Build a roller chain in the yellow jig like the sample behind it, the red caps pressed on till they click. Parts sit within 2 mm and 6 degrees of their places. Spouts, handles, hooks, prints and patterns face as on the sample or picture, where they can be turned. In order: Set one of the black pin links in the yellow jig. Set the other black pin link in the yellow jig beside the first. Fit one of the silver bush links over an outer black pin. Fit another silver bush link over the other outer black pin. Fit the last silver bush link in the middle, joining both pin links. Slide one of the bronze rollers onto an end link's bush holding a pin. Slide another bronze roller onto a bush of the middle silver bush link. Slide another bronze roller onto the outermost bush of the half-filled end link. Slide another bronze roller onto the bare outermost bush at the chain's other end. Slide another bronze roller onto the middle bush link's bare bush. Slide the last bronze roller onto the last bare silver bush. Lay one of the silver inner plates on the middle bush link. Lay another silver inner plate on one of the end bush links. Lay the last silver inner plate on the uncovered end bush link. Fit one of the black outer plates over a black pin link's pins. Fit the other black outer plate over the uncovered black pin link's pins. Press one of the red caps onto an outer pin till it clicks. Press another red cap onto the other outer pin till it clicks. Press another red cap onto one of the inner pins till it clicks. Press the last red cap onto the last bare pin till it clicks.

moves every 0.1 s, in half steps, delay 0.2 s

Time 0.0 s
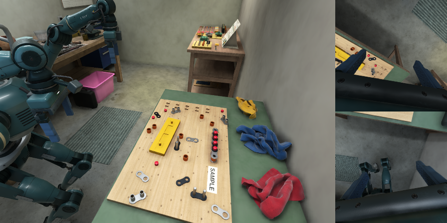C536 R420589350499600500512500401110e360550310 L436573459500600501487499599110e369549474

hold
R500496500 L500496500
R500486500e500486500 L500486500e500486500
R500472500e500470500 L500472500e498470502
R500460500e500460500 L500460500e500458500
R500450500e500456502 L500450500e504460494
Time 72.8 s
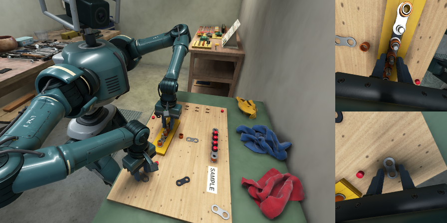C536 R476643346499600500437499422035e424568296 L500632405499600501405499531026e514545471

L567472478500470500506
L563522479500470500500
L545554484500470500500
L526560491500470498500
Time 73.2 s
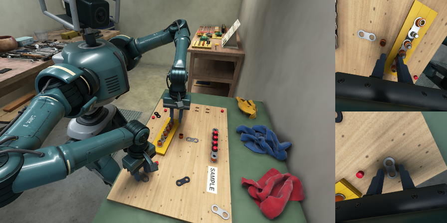C536 R476643346499600500437499422035e424568296 L512626401499600501401499511032e514545471

L510550495500470498500
L502538498500470498500
L502526498500476500500
L500518500500488500500
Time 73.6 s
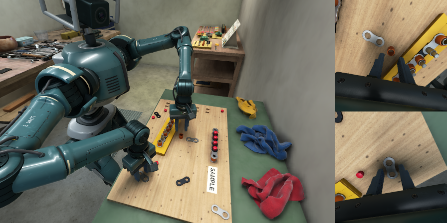C536 R476643346499600500437499422035e424568296 L516637399500600501401500489032e515550467

L500512500
hold
hold
hold
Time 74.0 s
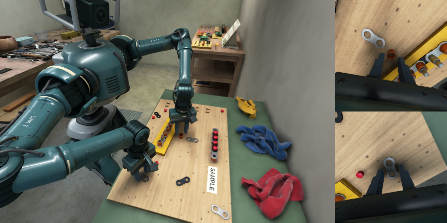C536 R476643346499600500437499422035e424568296 L516640399500600501401500483032e516551467

L500504500
L500508500
L500514500
L500520500
L500524500e500508492
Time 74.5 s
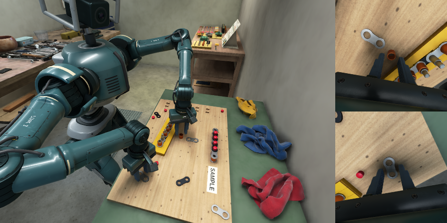C536 R476643346499600500437499422035e424568296 L516641399500600501401500483032e516552466

L500522500
L500516500
L500510500
hold
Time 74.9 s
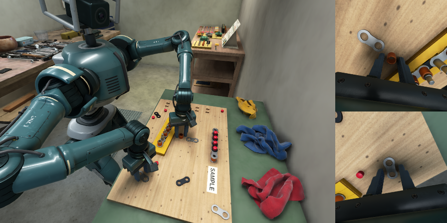C536 R476643346499600500437499422035e424568296 L516645399499600501401500483032e516554465

hold
L500502500500500500469
hold
hold
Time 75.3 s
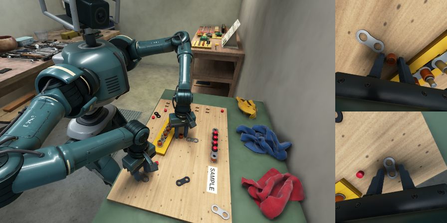C536 R476643346499600500437499422035e424568296 L516646399500600501401500483028e516554465

hold
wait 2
L500496500
L500484500
L496464498
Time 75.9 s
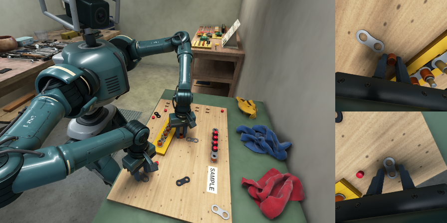C536 R476643346499600500437499422035e424568296 L516646400500600501401500483020e516554465

L486446495
L469436488
L451436481
L437446475
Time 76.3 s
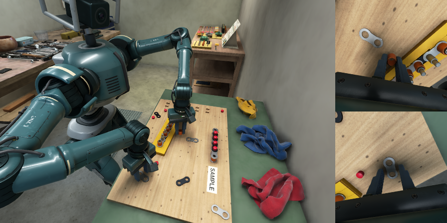C536 R476643346499600500437499422035e424568296 L513636398500600501401500483020e514548466

L437462475
L443478477
L451494481
L463506486
